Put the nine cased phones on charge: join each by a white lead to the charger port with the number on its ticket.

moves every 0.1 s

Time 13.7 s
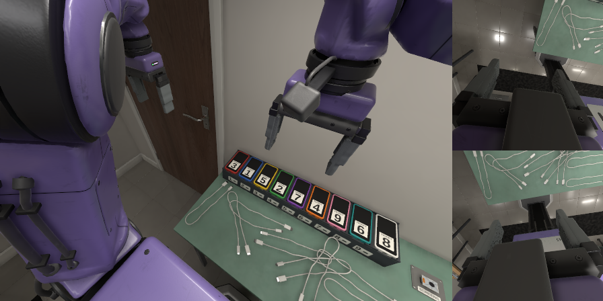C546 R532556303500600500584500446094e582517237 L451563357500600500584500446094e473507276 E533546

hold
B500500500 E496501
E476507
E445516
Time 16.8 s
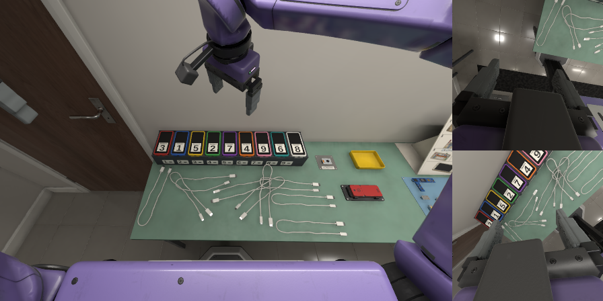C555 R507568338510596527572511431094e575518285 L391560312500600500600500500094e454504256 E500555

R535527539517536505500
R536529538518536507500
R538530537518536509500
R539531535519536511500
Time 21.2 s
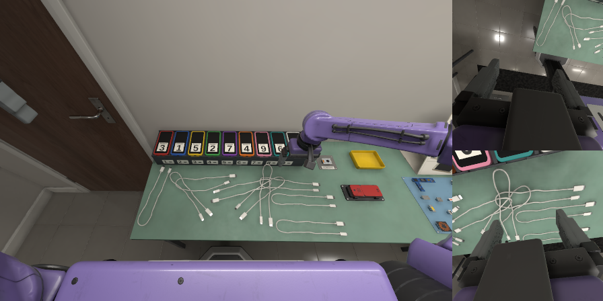C555 R566644336500600500600500500094e619554282 L391560312500600500600500500094e454504256 E500555

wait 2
L500502500499500500500
L500510500496499500500e496500504
L501524500491499499500e489500509
L502541500484498499500e481501516
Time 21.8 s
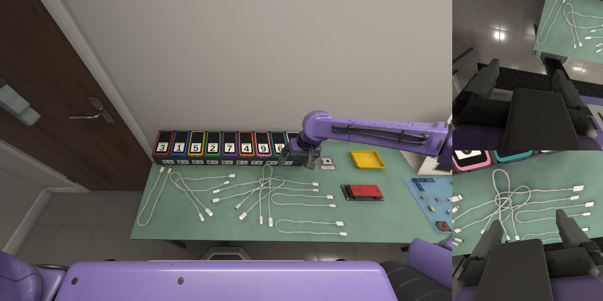C555 R566644337500600500600500500094e618553282 L391563312500600496600500501094e453504258 E500555

L504557499478498500500e473503523
R500500501 L506571498473499501500e465506529
L510582495471501503500e458511534
L514589493470504505500e451516538
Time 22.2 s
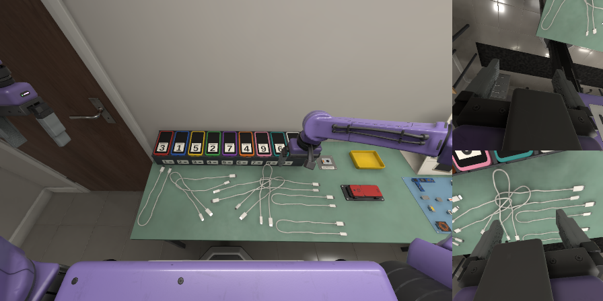C555 R566644337500600500600500500094e619554282 L393583311500595469600501503094e443505266 E500555

L520593492472508507500e446523539
L525593493477512508500e442529539
L532591497485514507500e440536536
L539587503494515505500e439542532
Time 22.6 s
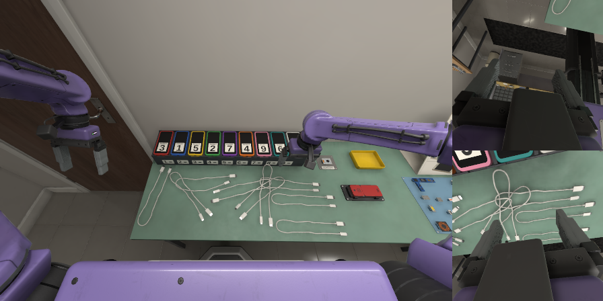C555 R566644337500600500600500500094e619553282 L400613309488582444599508491094e425514278 E500555

L546580509504514503500e438547526
L552571517513511500500e439550519
L555559525520506496500e442551511
L556546532525501493500e445551503
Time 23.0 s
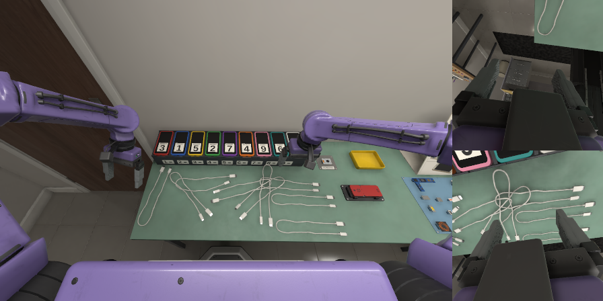C555 R566644337500600500600500500094e619554282 L415638313479585452597511478094e406530286 E500555

L552532537528496491500e450549497
L546519540529492490500e455545491
L537508541528489490500e461540488
L528500539525488490500e467534486
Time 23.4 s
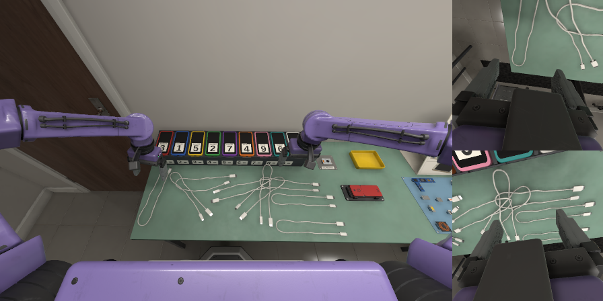C555 R566644337500600500600500500094e619554282 L431646326489597478599508487094e392544285 E500555

L519495534521488491500e474527486
L512493526517490493500e481520488
L507495517511493495500e487514491
Le493507495
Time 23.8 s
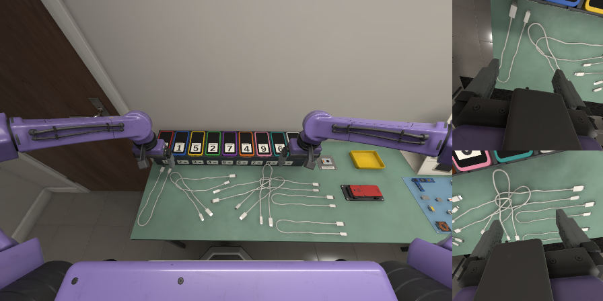C555 R566644337500600500600500500094e619554282 L436645335499600498600501499094e385552282 E500555

L501499504
hold
hold
hold
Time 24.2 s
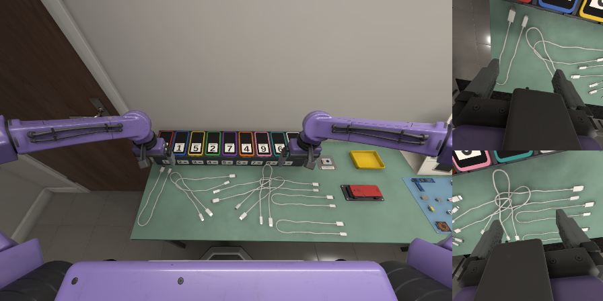C555 R566645337500600500600500500094e619554282 L436645336500600500600500500094e384553281 E500555

hold
R498502496500493500500
R497504492500485500496
R495507488500476500500e504509498
R493509485500470500497
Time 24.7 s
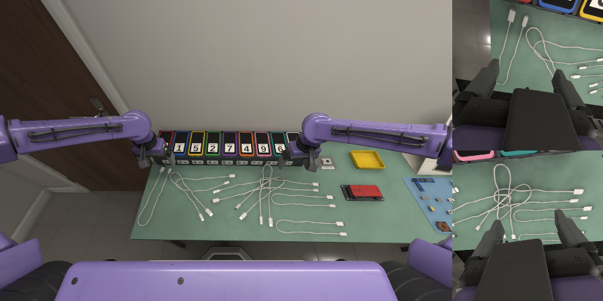C555 R565646335500600500599500513090e619554281 L436645336500600500600500500094e384553281 E500555

R492511483500466500500
R492511482500464500497
R492511482500463500500
R492511482500463500497e504511498
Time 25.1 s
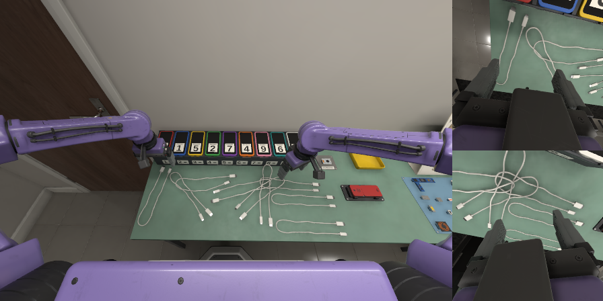C555 R563649329500600500587500549084e621557281 L436645336500600500600500500094e384553281 E500555

R491511482500463500500
R491512482500464500500
R492512481500464500500
R492512481500464500495
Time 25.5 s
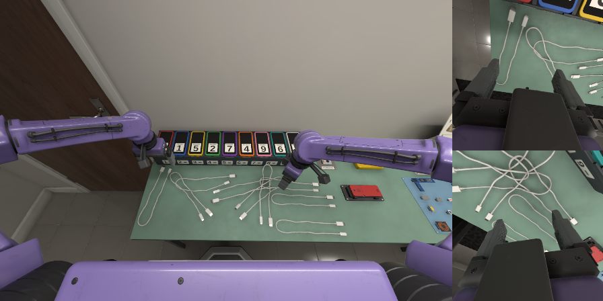C555 R560653324500600500560500580081e621560281 L436645336500600500600500500094e384553281 E500555

R492511482500463500500
R491511482500463500497e502509500
R491511482500463500500
R492511482500464500497
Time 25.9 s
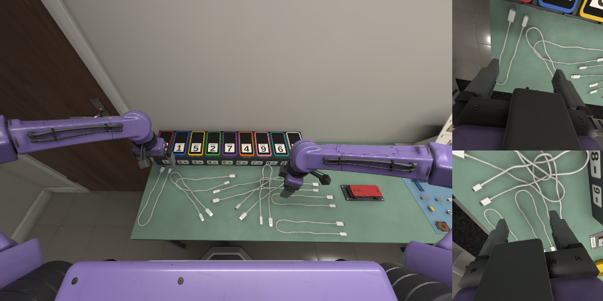C555 R557657318500600500523500597073e622563281 L436645336500600500600500500094e384553281 E500555

R492511482500464500500
R492511482500464500497
R491511481500463500500e500507502
R492511481500463500500e498508503
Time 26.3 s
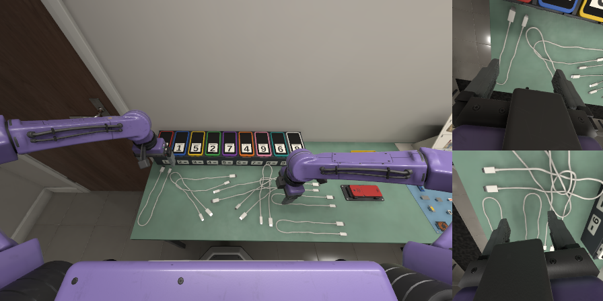C555 R555660312500600500483500599067e621564282 L436645336500600500600500500094e384553281 E500555

R491511481500463500500e499509503
R492511482500464500495
R492511482500464500500
R492512482500464500497
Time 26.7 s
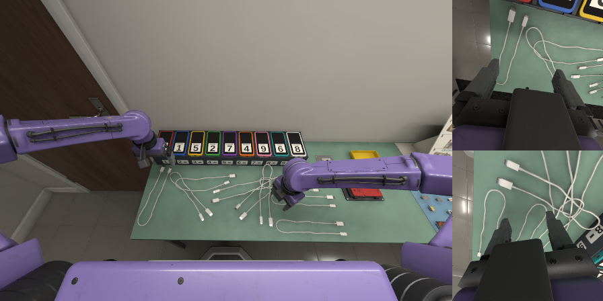C555 R552663306500600500445500584062e621566283 L436644336500600500600500500094e384552281 E500555

R491511482500463500500
R491511482500463500497e495507507
R492511482500463500500e496508506
R492511482500464500497e496509506
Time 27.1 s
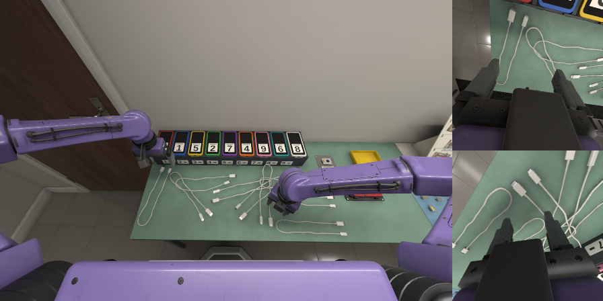C555 R550667300500600500416500555056e619568285 L436644336500600500600500500094e384552281 E500555

R492511481500464500500
R492511482500465501500
R493510484500469501500
R494508487500475500500
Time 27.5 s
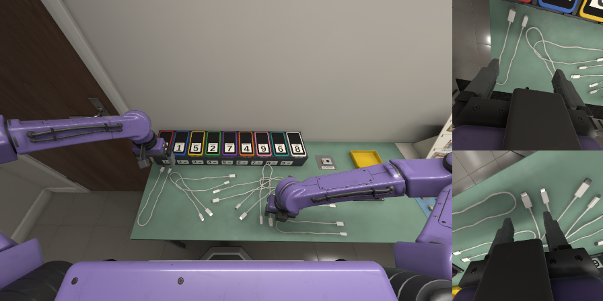C555 R547671295500600500402500519053e617570288 L436644336500600500600500500094e384553281 E500555

R496505492500484500500
hold
hold
hold
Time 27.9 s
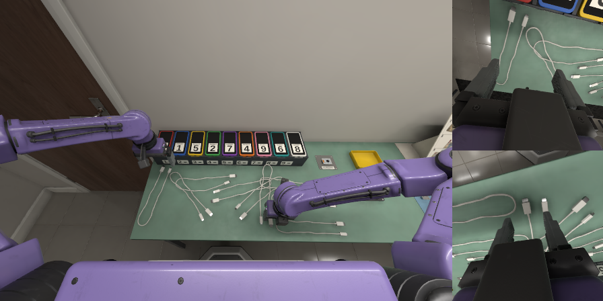C555 R546672293500600500400500505053e616571289 L436644336500600500600500500094e384553281 E500555

hold
R500508501500499500469
R500517502e496511505
R500527503499499500500e493516507
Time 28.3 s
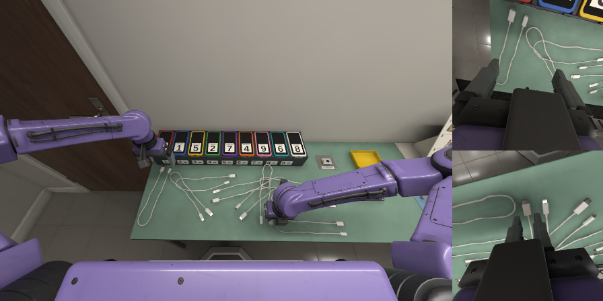C555 R546675293500600500400500504022e615571290 L436644336500600500600500500094e384552281 E500555

R500531503499499500500e491520508
R500529502
R500525501
R500516501
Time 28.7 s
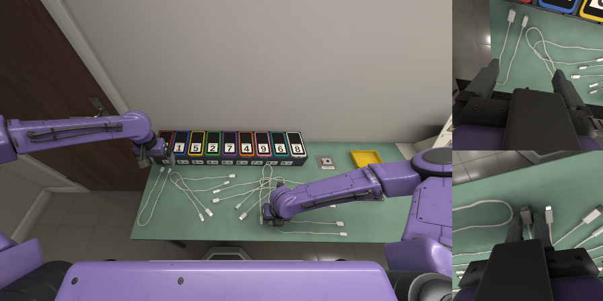C555 R546684294500600499400500503022e613577292 L436644336500600500600500500094e384553281 E500555

hold
hold
hold
hold
R500500500500500500478
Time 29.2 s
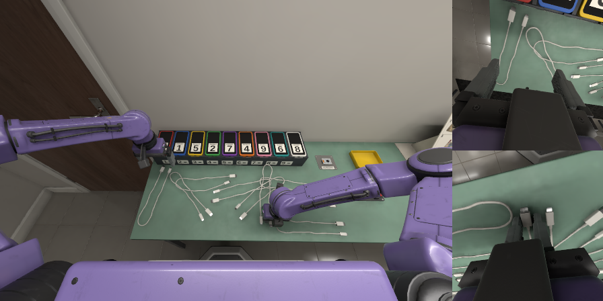C555 R546685294500600499400500503022e612579293 L436644336500600500600500500094e384553281 E500555

hold
hold
hold
R500497500
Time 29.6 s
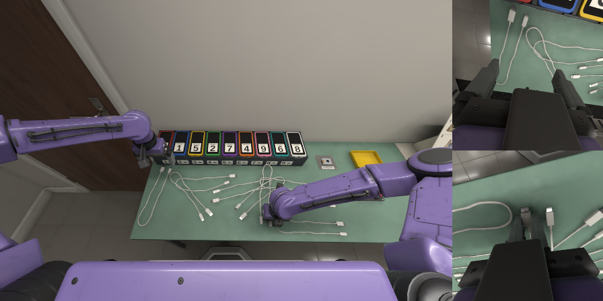C555 R546685294500600499400500503015e612579293 L436644336500600500600500500094e384553281 E500555

R500491500
R501483500
R501475499501500500500
R501473499
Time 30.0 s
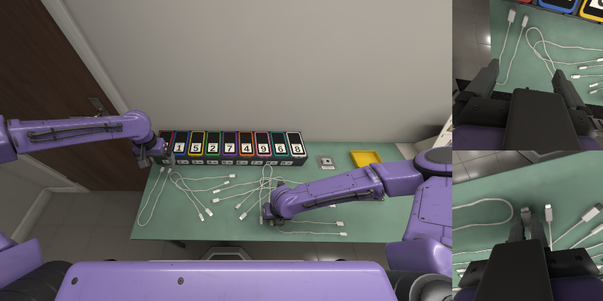C555 R546681294500600500400500503015e613576292 L436644336500600500600500500094e384553281 E500555

R501475499e510488491
R501482500e506492493
R500490500
hold
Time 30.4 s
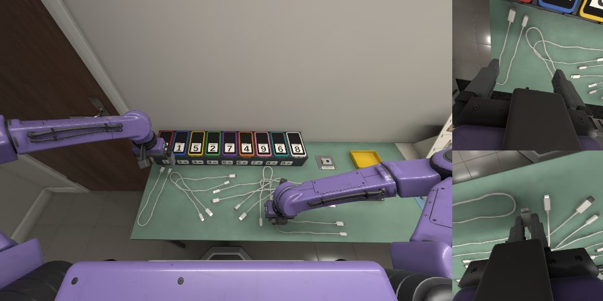C555 R546675294500600500400500503015e616573289 L436645336500600500600500500094e384553281 E500555

hold
hold
hold
hold
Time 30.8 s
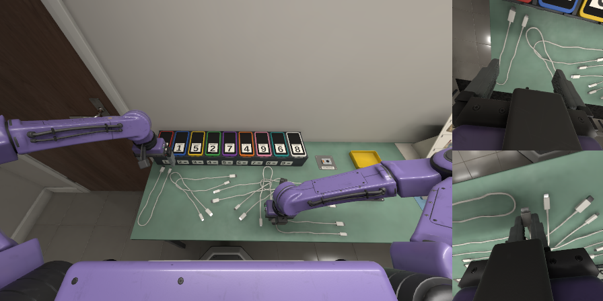C555 R546675294500600500400500503015e616573289 L436645336500600500600500500094e384553281 E500555

hold
hold
R500499504500507500500
R499499508500514500500
R499499514500523500500
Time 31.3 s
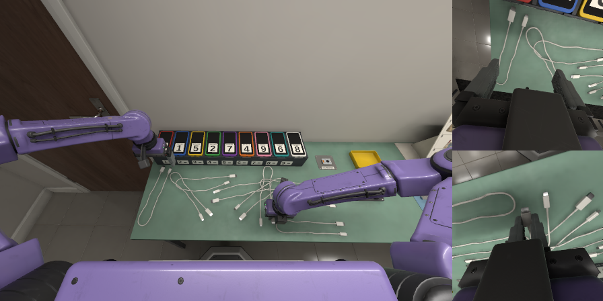C555 R546674295500600500400500509015e616572290 L436645336500600500600500500094e384553281 E500555

R498499517500529500500
R498499520500533500500e497502503
R498499520500535500500
R498499521500535500500
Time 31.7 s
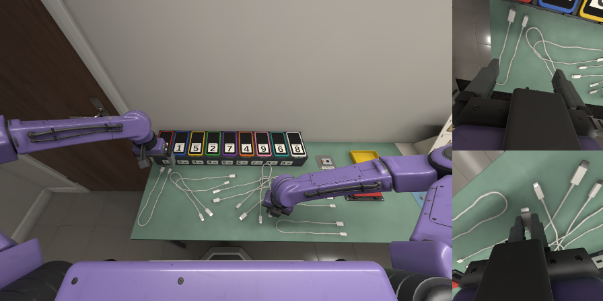C555 R546674300500600500409500541015e615572291 L436645336500600500600500500094e384553281 E500555

R498499521500535500500
R497499521500535500500
R498499521500535500500e497499504
R498499520500535500500e496501504
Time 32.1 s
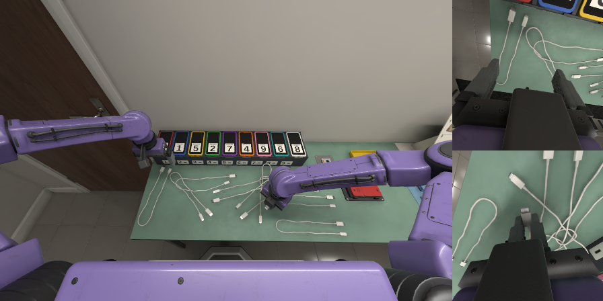C555 R545674307500600500432500573015e613572293 L436645336500600500600500500094e384553281 E500555

R498499521500535500500e496501504
R498499520500535500500e495499505
R498499520500535500500e495499505
R498498521501535500500e494500505
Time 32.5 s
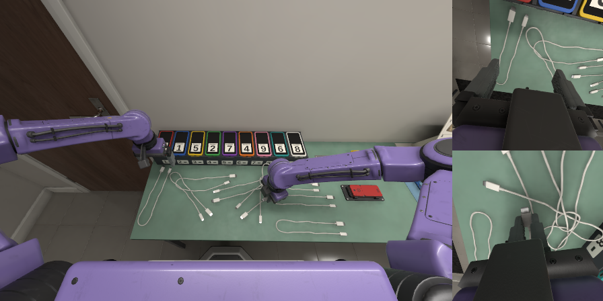C555 R544673314500600499465501594015e611572294 L436644336500600500600500500094e384553281 E500555

R497498521501535500500
R497499521501535500500
R498499521500535500500
R498499520500535500500
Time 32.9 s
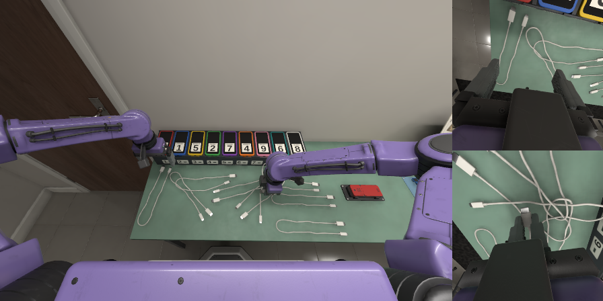C555 R543673320500600500503500600015e609571296 L436644336500600500600500500094e384552281 E500555

R498499520500535501500e492500506
R498499520500535501500e492500506
R498499520500535500500e492501506
R498499521500535500500e492500506
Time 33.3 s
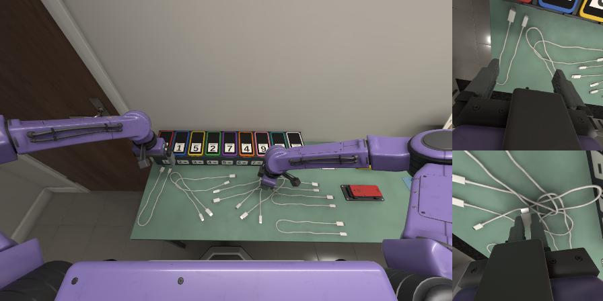C555 R543673327500600500541500591015e606571298 L436645336500600500600500500094e384553281 E500555

R498499521501535500500
R498498521501535500500
R498499521501535500500
R498500520500535500500e491499506
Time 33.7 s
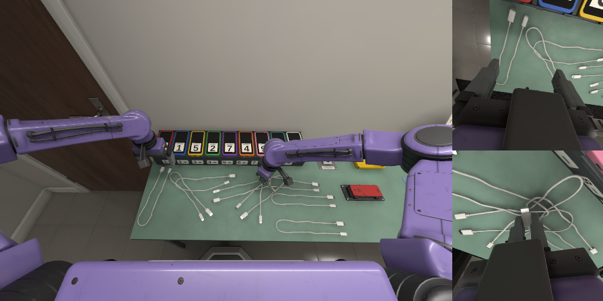C555 R542672333500600500573500569015e603570300 L436644336500600500600500500094e384552281 E500555

R498501520500535500500
R497502520500535500500
R497504521501534500500
R497510521501534500500e485505509
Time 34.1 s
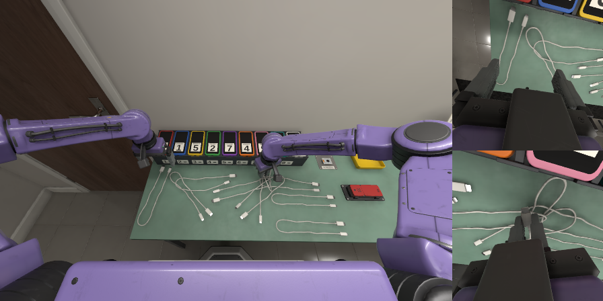C555 R541673340500600500593500536015e599569303 L436644336500600500600500500094e384552281 E500555

R498515521501533500500e486509508
R499517521500528501500
R499515522501520501500
R500510517501511501500
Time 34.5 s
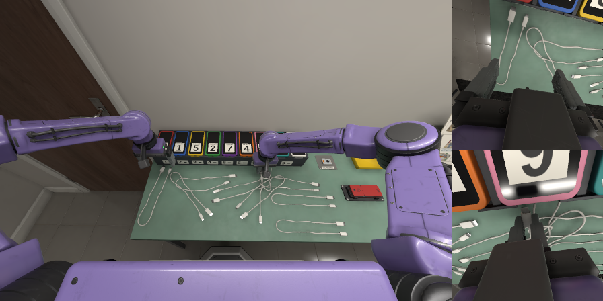C555 R540678347500600500600500504015e594573305 L436644336500600500600500500094e384553281 E500555

hold
R500501504500502500500
hold
hold
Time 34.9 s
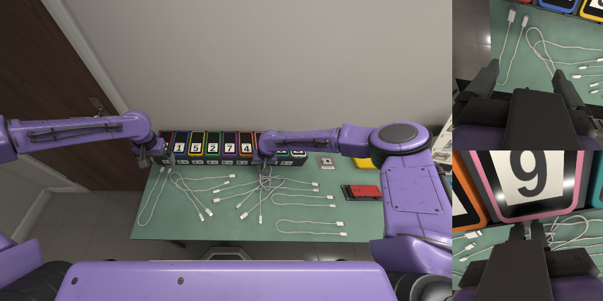C555 R540679349500600501600500499015e593574306 L436644336500600500600500500094e384553281 E500555

R500500500
hold
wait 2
R500500501
R500500503
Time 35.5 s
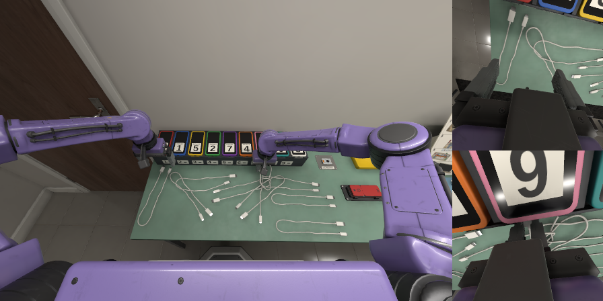C555 R540679349500600501600500499015e592574306 L436644336500600500600500500094e384553281 E500555

R500500505
R500500507
R500500509
R500500510
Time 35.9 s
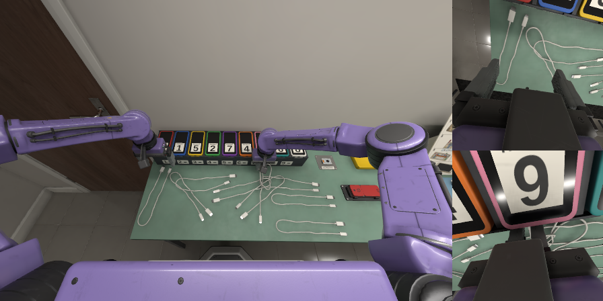C555 R540679352500600500600500499015e592575307 L436644336500600500600500500094e384553281 E500555

R500501512
R500501514
R500501513
L500501502
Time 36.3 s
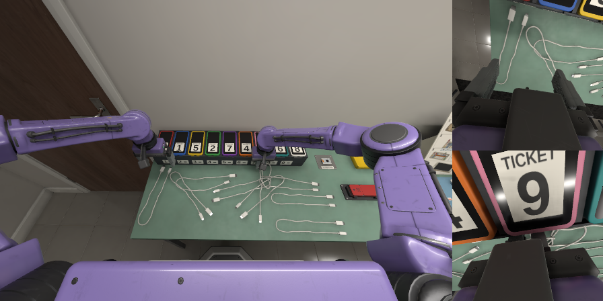C555 R540679354500600499600500499015e590576308 L436644337500600500600500500094e384553282 E500555

hold
hold
R500501504
R500501501
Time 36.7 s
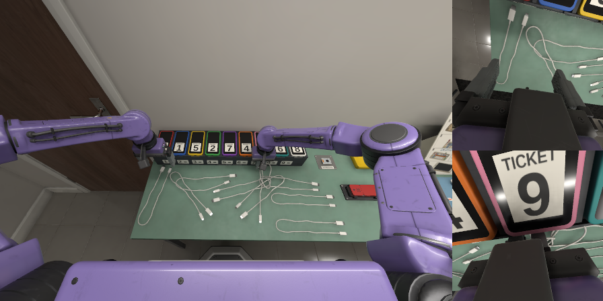C555 R540679354500600500600500499015e590576308 L436644336500600500600500500094e384553282 E500555

R500501499
R500501498501499500500e503500499
Re504502498
hold
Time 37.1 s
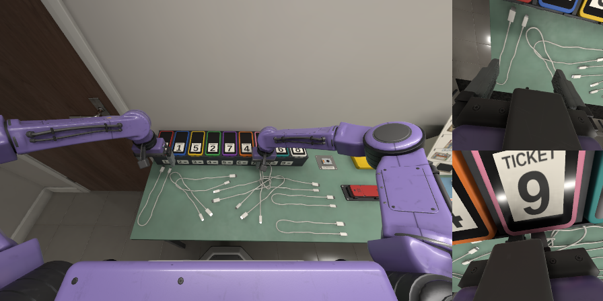C555 R540679353500600501600500500015e591575307 L436644336500600500600500500094e384552281 E500555

R500501498500500500500
hold
hold
hold
R500500498499500500510
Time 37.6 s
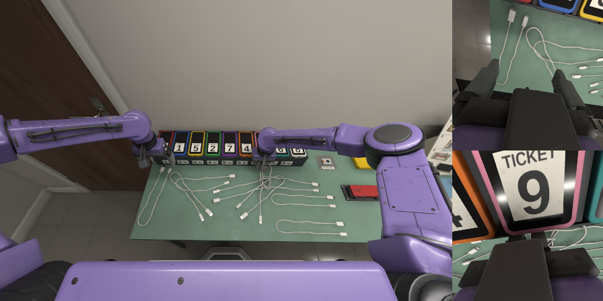C555 R540679353500600502600500500015e591575306 L436644336500600500600500500094e384553281 E500555

R500500498499500500507
R500500498
hold
R500495500
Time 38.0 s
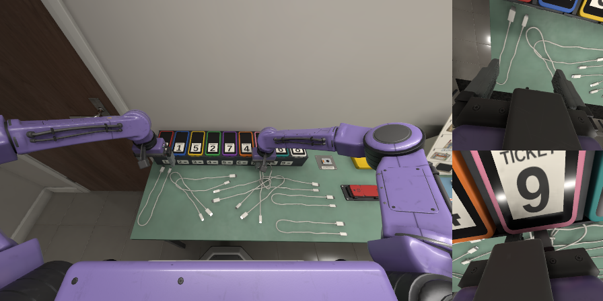C555 R540679353500600501600500500022e591576307 L436644336500600500600500500094e384553281 E500555

R500486500
R508479497500505500503
R522479490500514500500
R537484483500523500504e533482482
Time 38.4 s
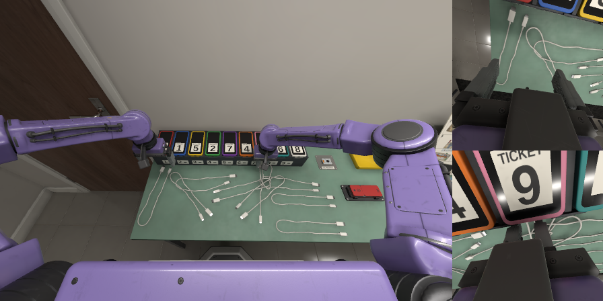C555 R542674352500600501600500495025e594571305 L436644336500600500600500500094e384553281 E500555

R549491477500530500500e541485475
R554496474500533500503
R556499472499535500500
R556500472499535500504
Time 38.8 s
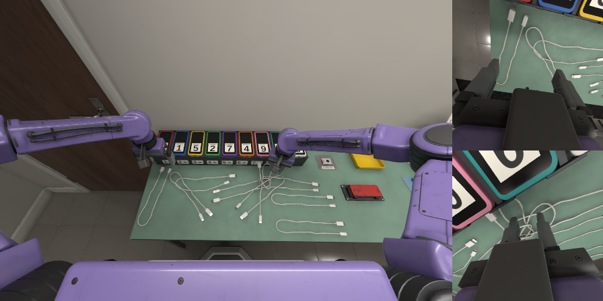C555 R558672345500600501592500462032e607567297 L436644336500600500600500500094e384553281 E500555

R555500472499535500500e538495464
R556500472499535500504
R556500472499536500500
R557501472500536500503
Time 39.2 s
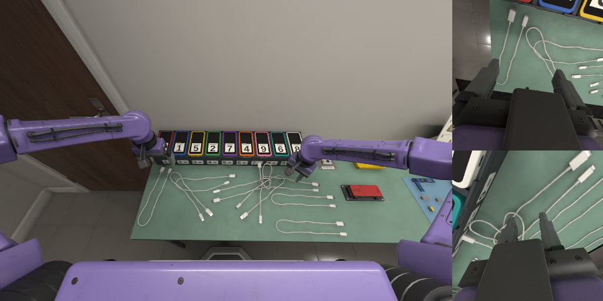C555 R576672336500600500571500429040e619565285 L436644336500600500600500500094e384553281 E500555

R556501472500535500500e532504451
R555501472500535500504e530509448
R555500472499535500500e526513447
R555500473499535500503e522516446
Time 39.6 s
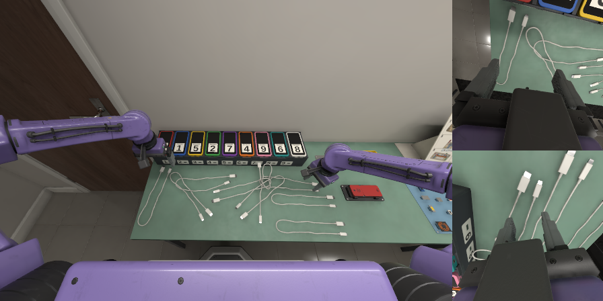C555 R594672327500600501538501408047e629567269 L436645336500600500600500500094e384553281 E500555

R555500474499534500500
R549501476500531500500
R541501480500525499500
R528501485500518499500
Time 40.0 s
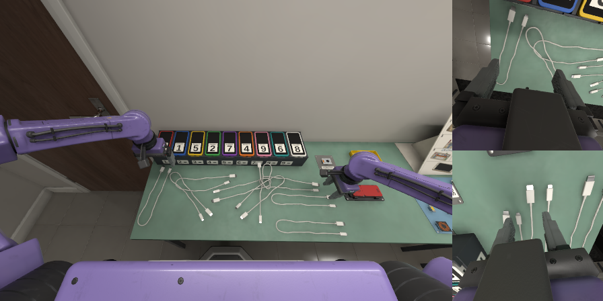C555 R610672320499600501504501400050e634574251 L436644336500600500600500500094e384553281 E500555

R516500492
hold
hold
hold
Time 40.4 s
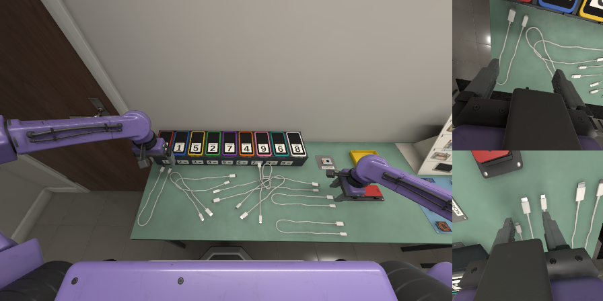C555 R614672318500600500495500400050e635577247 L436644336500600500600500500094e384553281 E500555

hold
R500508501499500500475
R499517501
R498527502
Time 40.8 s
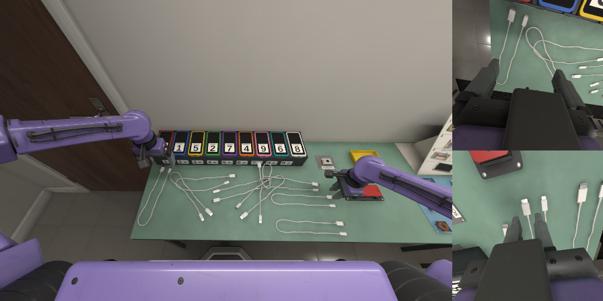C555 R614675318500600500495500400025e635575250 L436644336500600500600500500094e384553281 E500555

R498532503500499500500
R499530502
R499525501
R500516500
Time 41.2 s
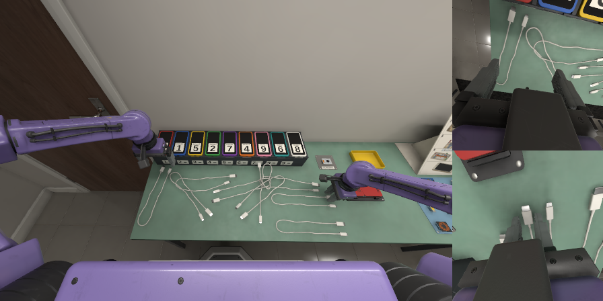C555 R614684318500600499496499400025e633572260 L436644336500600500600500500094e384552281 E500555

hold
hold
hold
hold
R500500500500500500475
